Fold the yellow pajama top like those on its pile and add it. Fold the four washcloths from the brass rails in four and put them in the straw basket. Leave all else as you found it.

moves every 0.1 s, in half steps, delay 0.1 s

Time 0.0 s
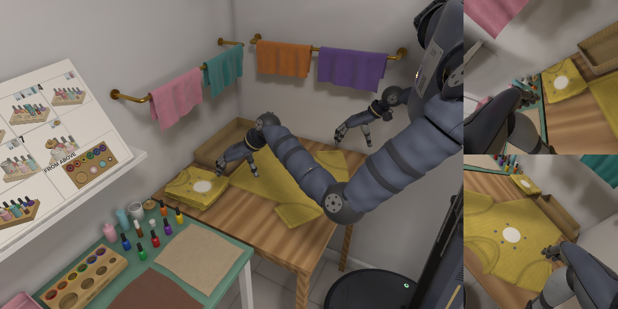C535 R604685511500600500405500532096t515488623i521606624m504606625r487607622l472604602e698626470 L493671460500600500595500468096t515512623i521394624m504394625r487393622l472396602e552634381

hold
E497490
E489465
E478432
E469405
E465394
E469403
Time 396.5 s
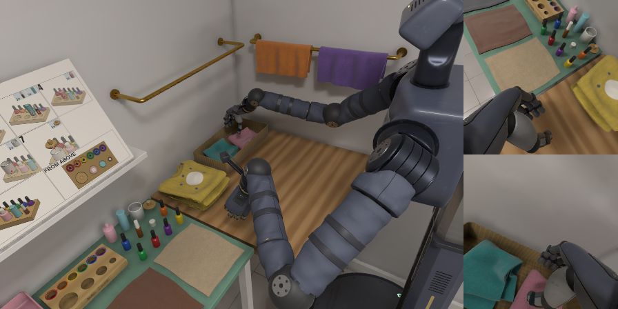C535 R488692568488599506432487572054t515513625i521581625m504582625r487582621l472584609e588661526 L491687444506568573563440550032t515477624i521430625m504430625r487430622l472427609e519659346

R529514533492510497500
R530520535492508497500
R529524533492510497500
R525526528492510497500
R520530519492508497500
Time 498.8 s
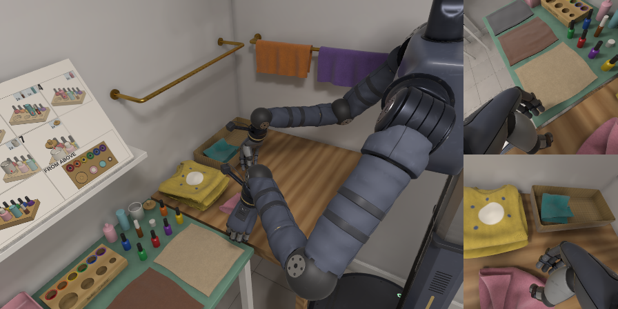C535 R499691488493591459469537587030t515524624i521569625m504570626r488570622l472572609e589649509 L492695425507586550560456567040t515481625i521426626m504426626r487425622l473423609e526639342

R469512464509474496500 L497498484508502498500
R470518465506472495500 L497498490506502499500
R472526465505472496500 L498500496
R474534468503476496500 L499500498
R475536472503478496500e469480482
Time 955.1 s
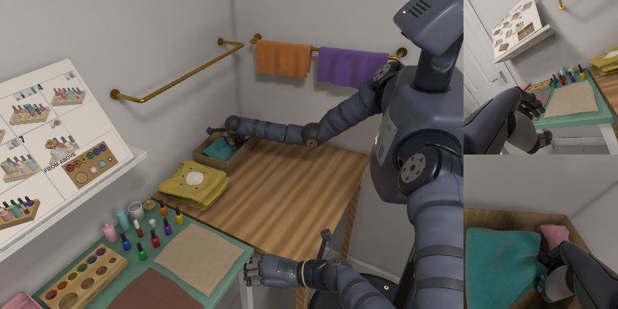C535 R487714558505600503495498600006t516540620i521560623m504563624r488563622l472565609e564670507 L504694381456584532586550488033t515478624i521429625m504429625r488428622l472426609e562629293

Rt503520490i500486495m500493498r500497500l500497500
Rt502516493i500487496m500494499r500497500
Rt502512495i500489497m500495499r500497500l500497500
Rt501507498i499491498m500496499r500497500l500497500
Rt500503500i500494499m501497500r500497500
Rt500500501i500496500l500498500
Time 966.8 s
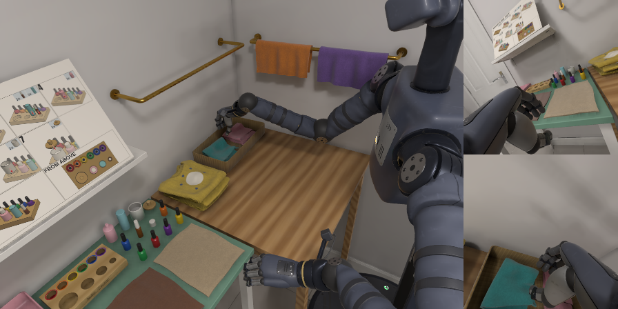C535 R476682547479597512437477574035t515522624i521572625m504571625r487571622l472574609e576673517 L504694381456584532586550488033t515478624i521429625m504429625r488428622l472426609e562629293

R426452351495438532500e493492504
R436448331492434535500e493492504
R453442313488432536500e491492504
R473438300484430537500e490492506
R496432292479428540500e492490506
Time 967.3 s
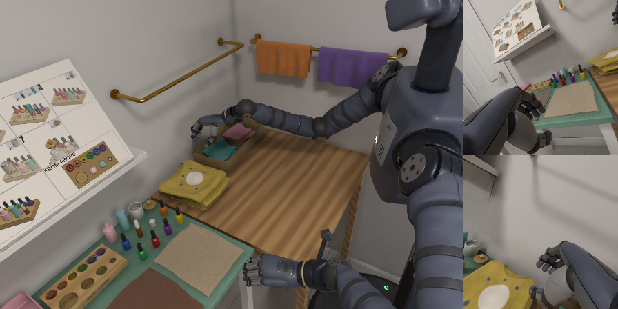C535 R458670510454589492416460537035t515522624i521572625m504571625r487571622l472574609e573670518 L504694381456584532586550488033t515478624i521429625m504429625r488428622l472426609e562629293

R524430289474430541500e492488506
R549426296467434539500e492488508
R571426308460436535500e492488508
R588428327454442531500e492486508
R598430353448450523500e491484510
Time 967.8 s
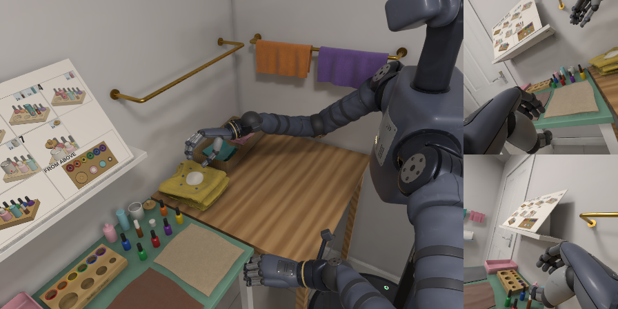C535 R465649449449559438427432496035t515522624i521572625m504571625r487571622l472574609e570668519 L504694381456584532586550488033t515478624i521429625m504429625r488428622l472426609e562629293

R603436381444456516500e491484512
R597442408442464507500e488482513
R586454434440476498500e488480513
R572468457443484489500e488478513
R552486477446494477500e488478513
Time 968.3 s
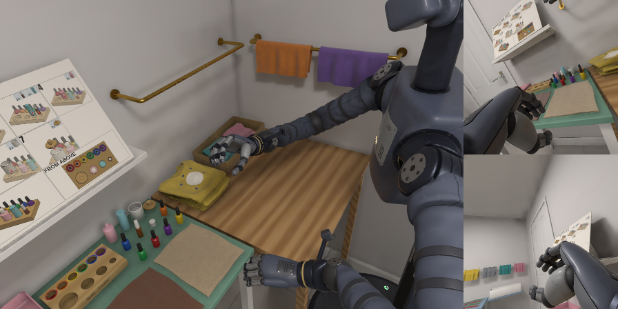C535 R490631418472513405436424509035t515522624i521572625m504571625r487571622l472574609e568665521 L504694381456584532586550488033t515478624i521429625m504429625r488428622l472426609e562629293

R535504493452504470500e487482509
R516516509456512465500e488484507
R504514522456514463500e486484505
R497512532459518462500e485482502
R494518538460520462500e485482502
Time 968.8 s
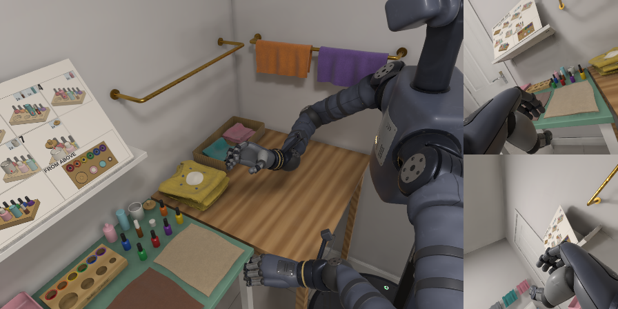C535 R498631418466478409421454541035t515522624i521572625m504571625r487571622l472574609e565660523 L504694381456584532586550488033t515478624i521429625m504429625r488428622l472426609e562629293

R493528542464522463500e484482500
R495540542471524463500e485484500
R499546543478526465500e486484498
R503550544482528466500e486484498
R506552545488528468500e486484498
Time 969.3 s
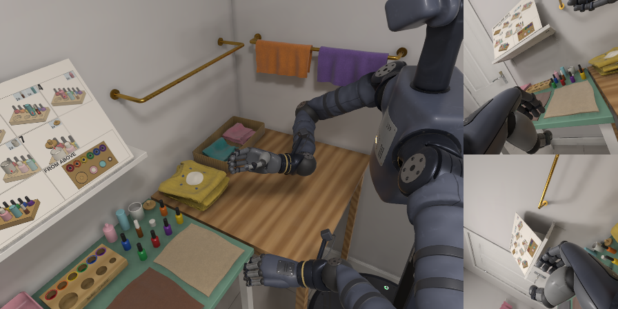C535 R496639430439471427424497565035t515522624i521572625m504571625r487571622l472574609e561655524 L504694381456584532586550488033t515478624i521429625m504429625r488428622l472426609e562629293

R511552544491526471500e488486499
R515548543495526474500e490488499
R516544540498524477500e490488497
R517540536499522479500e490490497
R518534534501520482500e492492498
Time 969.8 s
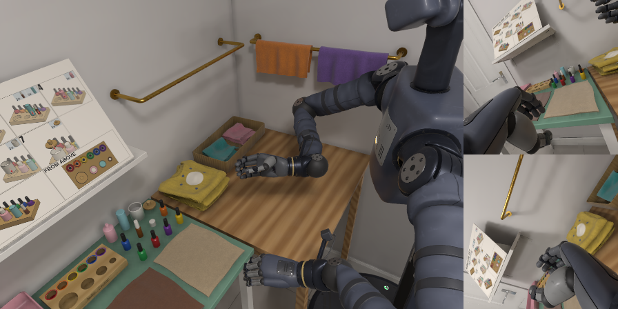C535 R498652441419484444442519579035t515522624i521572625m504571625r487571622l472574609e558651524 L504694381456584532586550488033t515478624i521429625m504429625r488428622l472426609e562629293

R516526531502516486500e494492500
R514522526503514488500e494492500
R511518520503512490500e496496499
R509510513502508494500e497496497
R506506508
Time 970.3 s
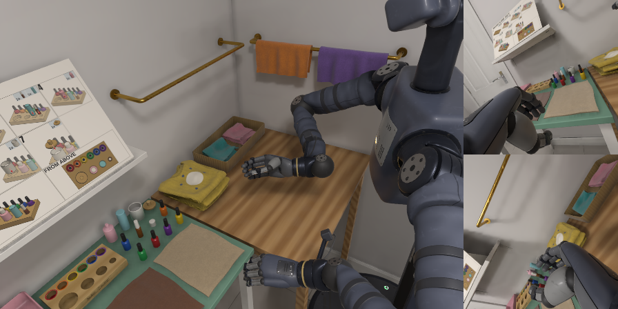C535 R502661450409497458458524588035t515522624i521572625m504571625r487571622l472574609e557649524 L504694381456584532586550488033t515478624i521429625m504429625r488428622l472426609e562629293

R501502502501502498500
hold
R500500500500500500500
hold
hold
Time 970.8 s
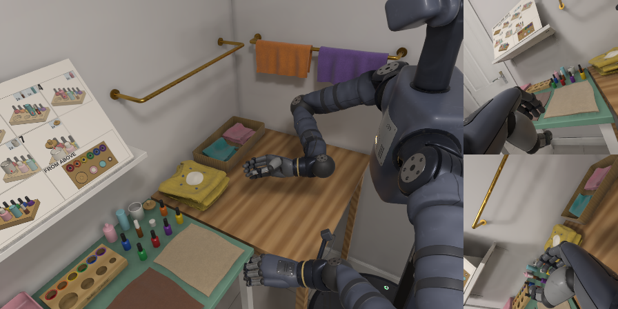C535 R503662452408499460461525589035t515522624i521572625m504571625r487571622l472574609e557649524 L504694381456584532586550488033t515478624i521429625m504429625r488428622l472426609e562629293

L500500500
L496504499499500498500
L492510498497498495500
L488514499498496491500
L484518498499496489500
L482520497497496487500e497512503
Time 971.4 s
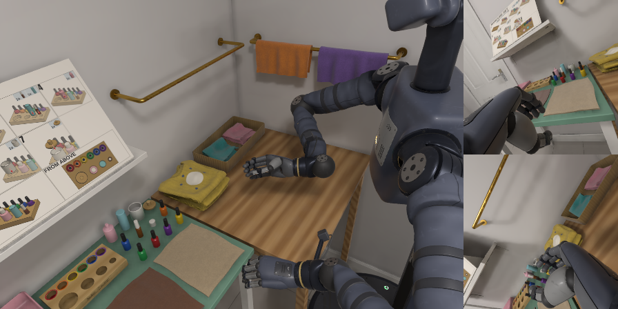C535 R503662452408499460461525589035t515522624i521572625m504571625r487571622l472574609e557649524 L502696381459586531588547488033t515478624i521429625m504429625r488428622l472426609e561630293

L482524499498496483500e496516505
L479524501499496481500e494516507
R500498500 L477524502501494480500e492518508
L477522508504494476500e491520510
L476518512507496475500e491522512
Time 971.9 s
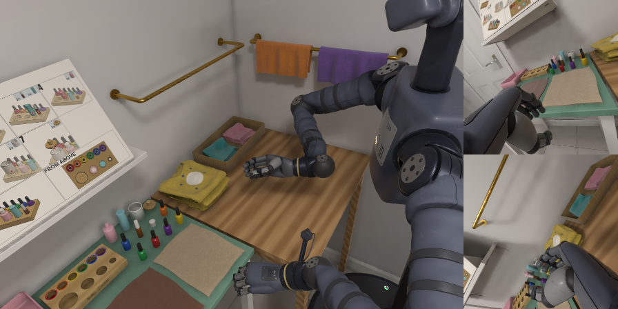C535 R503662452408499460461525589035t515522624i521572625m504571625r487571622l472574609e557649524 L497703380471591529594532492033t515478624i521429625m504429625r488428622l472426609e559634295

L474512518511498476500e491522512
L475506522515498475500e491522512
L476498529519498474500e490524514
L473490532525498476500e492524514
L470480535529498479500e492524514
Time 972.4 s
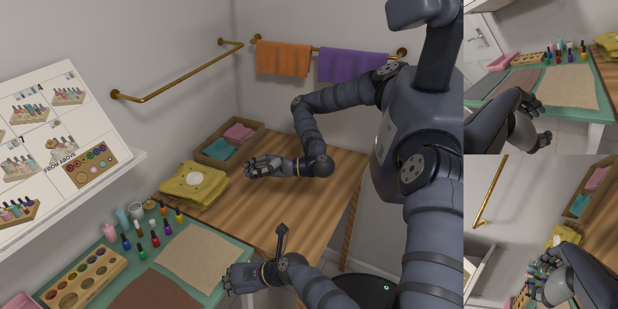C535 R503662452408499460461525589035t515522624i521572625m504571625r487571622l472574609e557649524 L491705386492592539599510497033t515478624i521429625m504429625r488428622l472426609e557640298

L467470539534498480500e492524514
L465460538538496483500e494526515
L463450538539496486500e494524515
L460442533541496488500e496524515
L455434527542494491500e496522515
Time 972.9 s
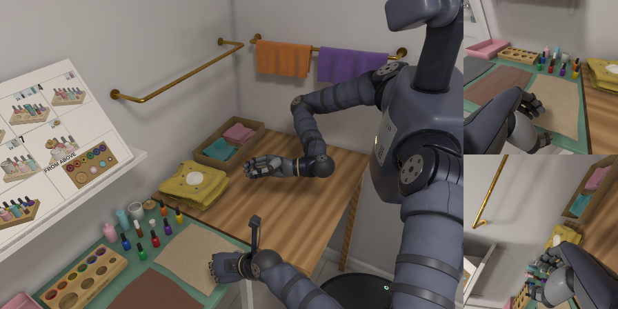C535 R503662452408499460461525589035t515522624i521572625m504571625r487571622l472574609e557649524 L484698396505577563600495499033t515478624i521429625m504429625r488428622l472426609e555646303

L455432521543494493500e496522515
L455430515542492497500e496520514
L455430506540490498500e499520512
L457432499538490498500e499518512
L460438493535490499500e499516512
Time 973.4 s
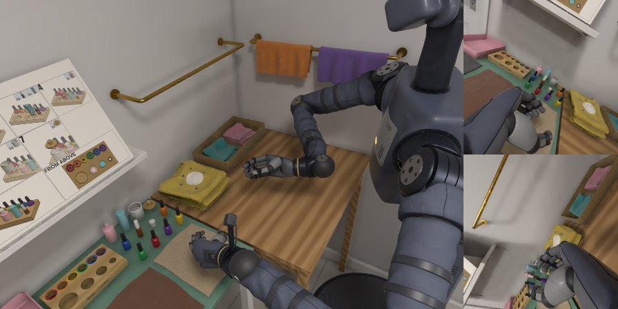C535 R503662452408499460461525589035t515522624i521572625m504571625r487571622l472574609e557649524 L471677403504545589599488502033t515478624i521429625m504429625r488428622l472426609e553652307

L463444490531490500500e499514510
L466452487527492501500
L473460486522492502500
L478468488518492501500
L486478490515494500500
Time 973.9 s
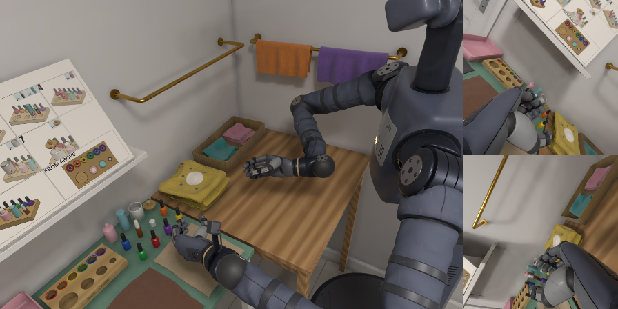C535 R503662452408499460461525589035t515522624i521572625m504571625r487571622l472574609e557649524 L462663401497521598599487506033t515478624i521429625m504429625r488428622l472426609e553655309

L491486494
hold
hold
hold
R500498500 L500498500
R500488500e500486500 L500488500e501486498
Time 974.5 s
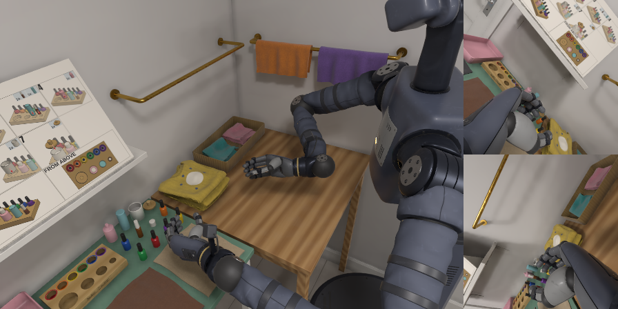C535 R503662452408499460461525589035t515522624i521572625m504571625r487571622l472574609e557649524 L459658399494513599599487508033t515478624i521429625m504429625r488428622l472426609e553657310

R500474500e500470500 L500474500e501470498
R502460501e500458500 L502458501e501458498
R502448499e500456500 L502448501e499452498
R500446500e500454500 L502446501e497450497
R500454500e500456500 L500454500e499454498
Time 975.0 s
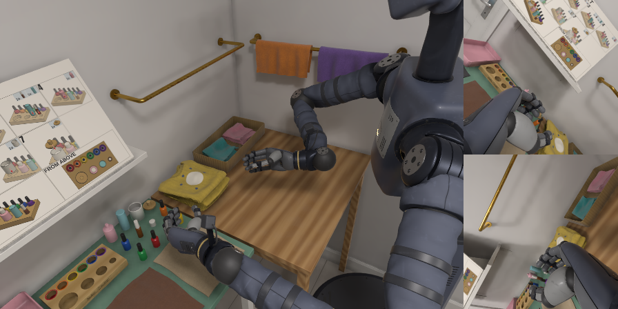C535 R503656452408499460461525589035t515522624i521572625m504571625r487571622l472574609e557642524 L459651399494513599599487508033t515478624i521429625m504429625r488428622l472426609e553648310

R500456500e500456500 L500458500e500458500
R500456500e500456500 L500456500502500501500e500456500
R500456500e500456500 L501456502e500456500
R502458501e500458500 L500458500e500458500
R500458500e500458500 L500458500e500460500
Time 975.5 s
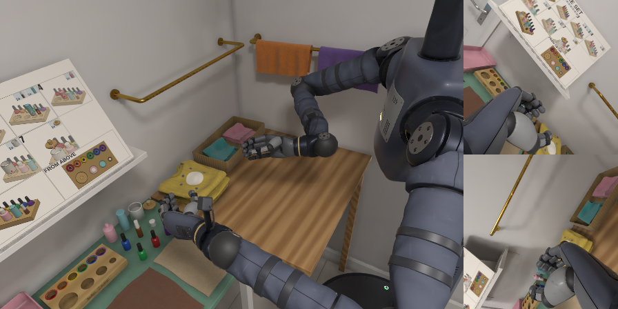C535 R503642451408499460461525589035t515522624i521572625m504571625r487571622l472574609e556630524 L459637399494512599599487508033t515478624i521429625m504429625r488428622l472426609e553636309

R500464500e500460500 L500464500e501462502
R500476500e502468499 L500478500e503472505
Le503488503
hold
hold
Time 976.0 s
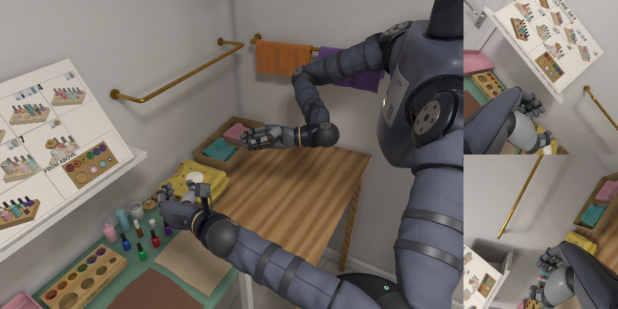C535 R503634452408499460461525589035t515522624i521572625m504571625r487571622l472574609e557621524 L459630399494512599599487508033t515478624i521429625m504429625r488428622l472426609e553628310

hold
hold
E505500
E523501
E553503
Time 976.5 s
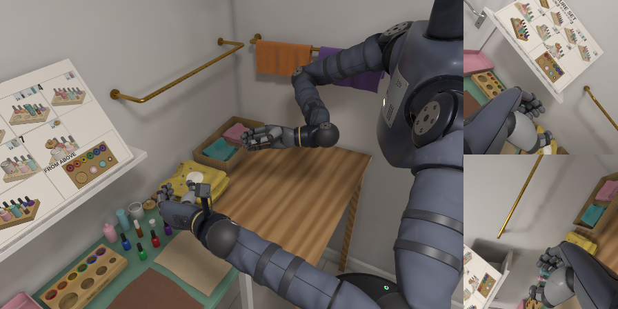C535 R503634451408499460461525589035t515522624i521572625m504571625r487571622l472574609e557621524 L459630399494512599599487508033t515478624i521429625m504429625r488428622l472426609e553628310

E588506
E617508
E637509
E644509
E638509
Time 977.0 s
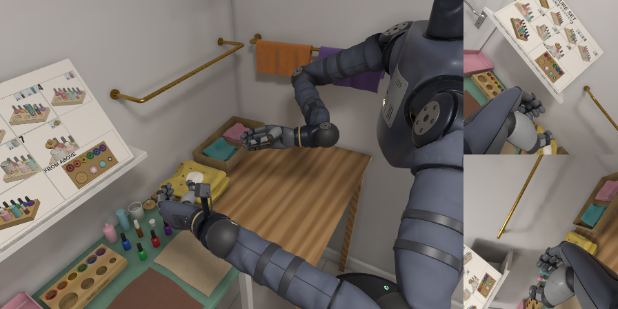C535 R503634451408499460461525589035t515522624i521572625m504571625r487571622l472574609e557621524 L459630399494512599599487508033t515478624i521429625m504429625r488428622l472426609e553628310

E619508
E589506
E553503
hold
hold
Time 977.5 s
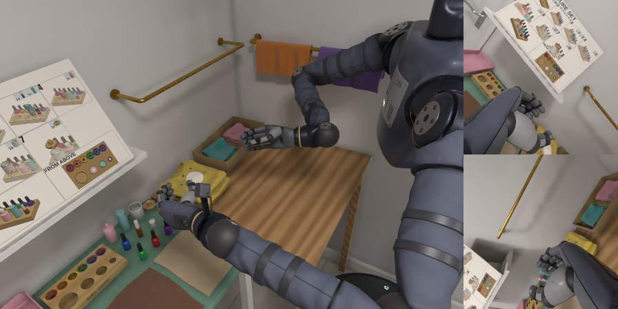C535 R503634451408499460461525589035t515522624i521572625m504571625r487571622l472574609e557621524 L459630399494512599599487508033t515478624i521429625m504429625r488428622l472426609e553628310

hold
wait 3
R500500500
R500498498498498500500
R496494491495496503500
R494488481492492508500e503510497
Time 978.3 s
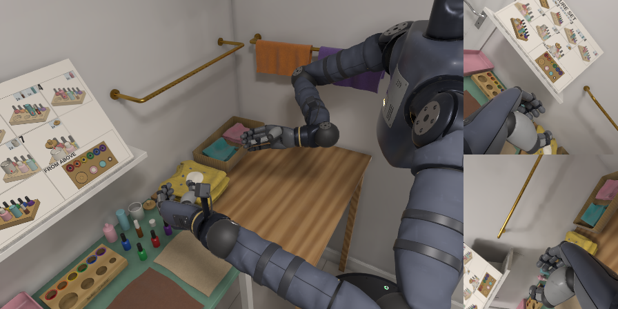C535 R503634451409499459460525588035t515522624i521572625m504571625r487571622l472574609e557621524 L459630399494512599599487508033t515478624i521429625m504429625r488428622l472426609e553628310

R491482469490486510500e509518496
R489474461487482513500e511520495
R488466456484480518500e513522495
R487460452480476521500e517528492
R490454449481472525500e521532493
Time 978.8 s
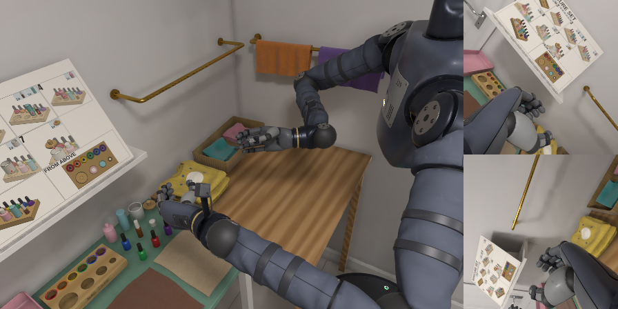C535 R500628442415484450447529580035t515522624i521572625m504571625r487571622l472574609e559626522 L459630399494512599599487508033t515478624i521429625m504429625r488428622l472426609e553628310

R494448448484470528500e523534493
R499442449486468530500e526536490
R503442450489468531500e528538489
R508446455493468534500e532538489
R511452459500468535500e537540490
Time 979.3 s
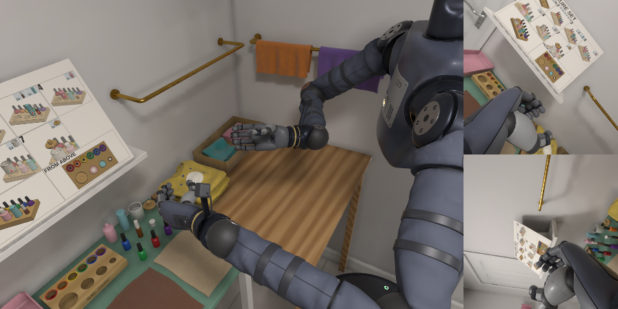C535 R500611427442455432419521555035t515522624i521572625m504571625r487571622l472574609e565635520 L459630399494512599599487508033t515478624i521429625m504429625r488428622l472426609e553628310

R514462464507470531500e541540489
R517478467515472529500e542538488
R516496470520474526500e544536486
R512514473526476523500e544536486
R509532477531480518500e546534485
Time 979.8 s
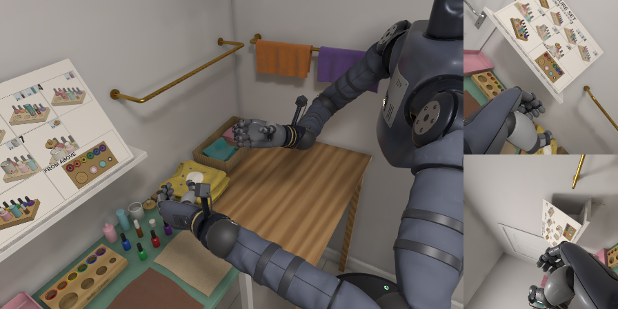C535 R505605417475452416406492533035t515522624i521572625m504571625r487571622l472574609e575645516 L459630399494512599599487508033t515478624i521429625m504429625r488428622l472426609e553628310

R505550485535484510500e546532487
R500566490540486503500e546528487
R497580497541490499500e544526488
R495590505542492495500e544522488
R493596514541494491500e542520488
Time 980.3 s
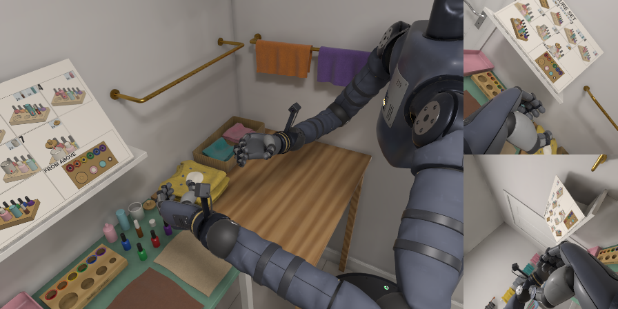C535 R506622413489483402403479515035t515522624i521572625m504571625r487571622l472574609e587653513 L459630399494512599599487508033t515478624i521429625m504429625r488428622l472426609e553628310

R494596520538496487500e539518489
R495592524533498484500e536516488
R498586525531498483500e532512489
R501574524527500484500e526510490
R501562522522500487500e521508493
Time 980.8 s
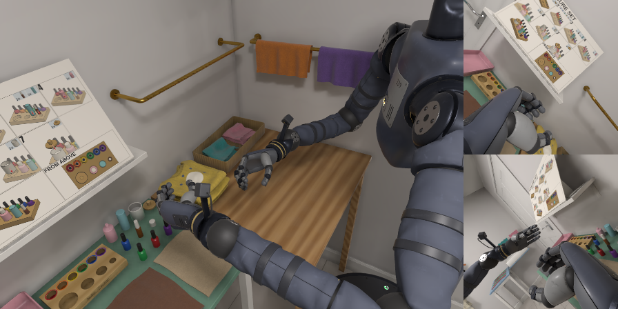C535 R505646418492513401401487506035t515522624i521572625m504571625r487571622l472574609e597657510 L459630399494512599599487508033t515478624i521429625m504429625r488428622l472426609e553628310

R502548518516500490500e517506494
R501530514511500493500e511504495
R502516508e506502499
Re502500500
hold
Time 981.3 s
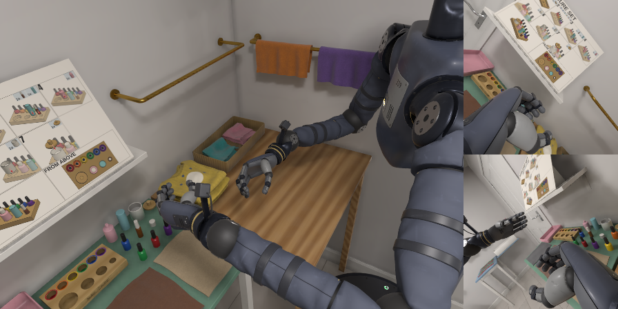C535 R505658422494526404400495505035t515522624i521572625m504571625r487571622l472574609e600658509 L459630399494512599599487508033t515478624i521429625m504429625r488428622l472426609e553628310

hold
hold
Re504506489
Re515516468
Re525522447
Re526522435
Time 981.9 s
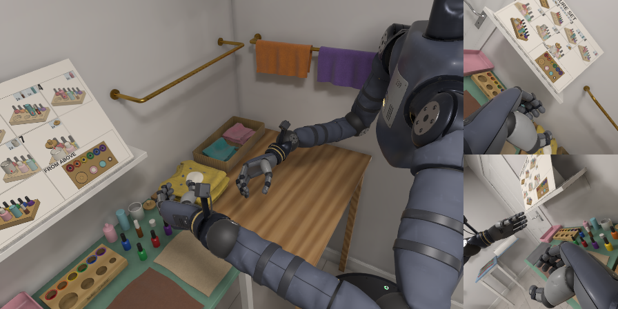C535 R505658422494526404400495505035t515522624i521572625m504571625r487571622l472574609e602660506 L459630399494512599599487508033t515478624i521429625m504429625r488428622l472426609e553628310

Re523518431
Re516512451
hold
hold
L500498502
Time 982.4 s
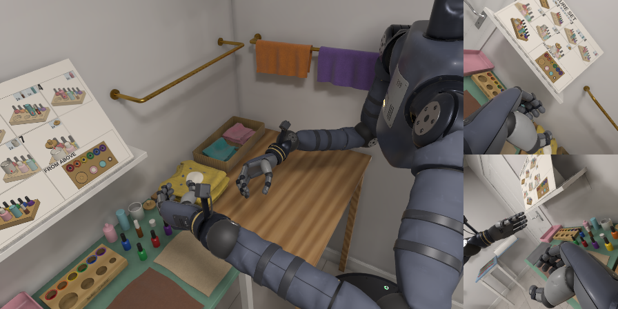C535 R505658422494526404400495505035t515522624i521572625m504571625r487571622l472574609e607664493 L459630399494512599599487508033t515478624i521429625m504429625r488428622l472426609e553628310

hold
hold
B500500496
B500500487
B500500475
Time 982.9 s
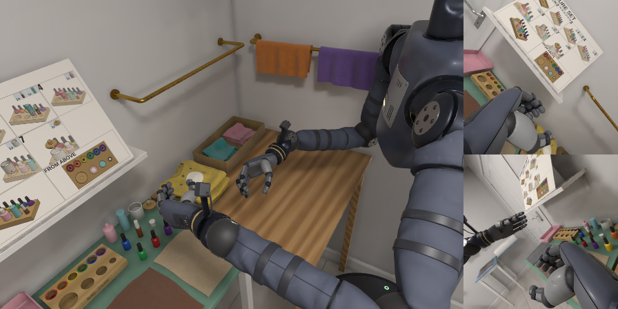C535 R505657423493526404400495505035t515522624i521572625m504571625r487571622l472574609e607664493 L459630399494512599599487508033t515478624i521429625m504429625r488428622l472426609e553628310

L499500504 B500500464
R501500504 L500500506 B500500454
B500500445
B500500438
R501500502 B500500431
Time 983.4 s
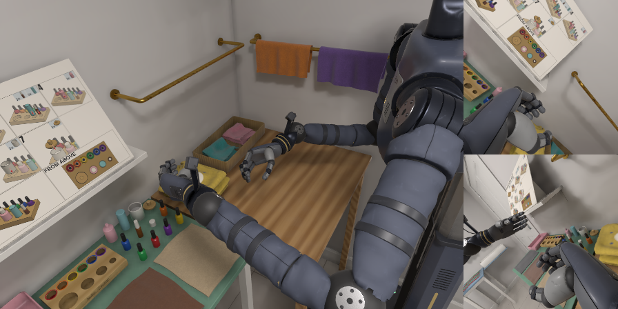C535 R507658441478526406403495522035t515522624i521572625m504571625r487571622l472574609e617664494 L457630426510512599599487491033t515478624i521429625m504429625r488428622l472426609e538628321

L501500502 B500500426
B500500422
R501498502500502500500 B500500420
L503500501 B500500419
B500500420
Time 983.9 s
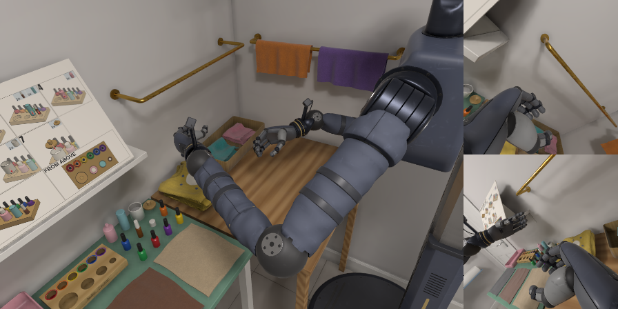C535 R518657472452527416413495549035t515522624i521572625m504571625r487571622l472574609e638664491 L466630471537512592592487464033t515478624i521429625m504429625r488428622l472426609e514628346

B500500423
B500500427
B500500433
B500500440
R500500497 B500500449
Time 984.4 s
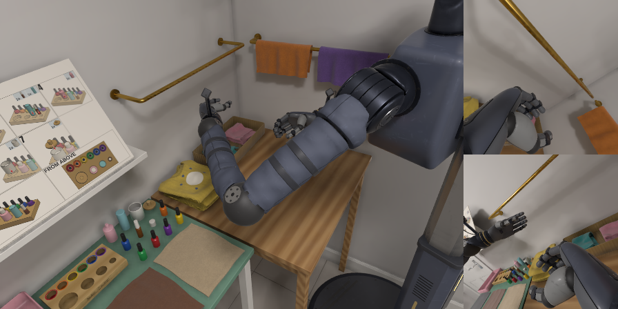C535 R536657497431526432429495570035t515522624i521572625m504571625r487571622l472574609e657664483 L485630510561512578579487441033t515478624i521429625m504429625r488428622l472426609e498628378

B500500458
L498498496 B500500468
R498500499 B500500479
L497500498 B500500490
R496500498501498498500 B494500491
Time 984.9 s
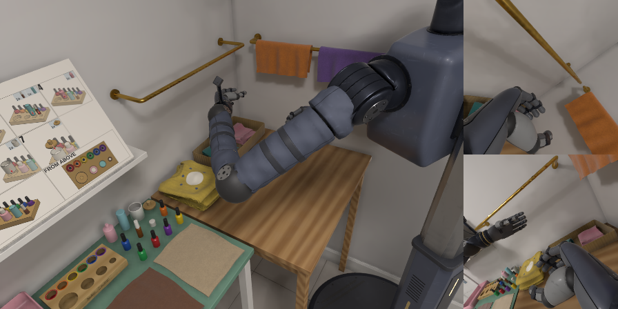C535 R546657507423526442438495579035t515522624i521572625m504571625r487571622l472574609e666664477 L497630526570512570571487431033t515478624i521429625m504429625r488428622l472426609e493628396

L499500497 B482500480
R504498497500500500500 L505498496 B467501462
B455502446
L512490493 B447503436
B443503433
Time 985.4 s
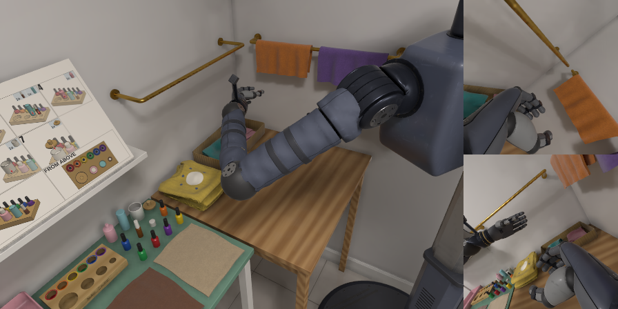C535 R563658502417527451448495585035t515522624i521572625m504571625r487571622l472574609e677664461 L518630527578512561562487423033t515478624i521429625m504429625r488428622l472426609e497628398

R500500500 B444503434
B450503441
B460502453
R497502504 B474501471
L497504506 B489500488
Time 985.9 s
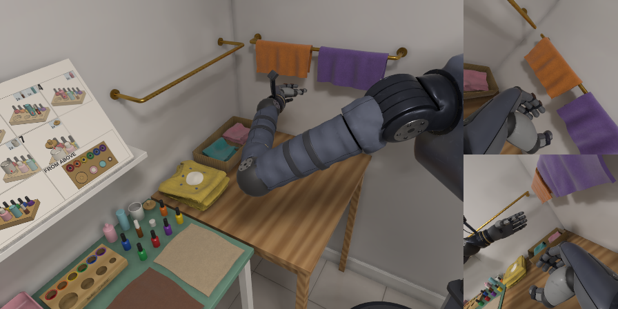C535 R593657487408527470467495594035t515522624i521572625m504571625r487571622l472574609e695664422 L553629521589512543545487411033t515478624i521429625m504429625r488428622l472426609e505628401

R493504507 L493506507
R493504507
hold
hold
hold
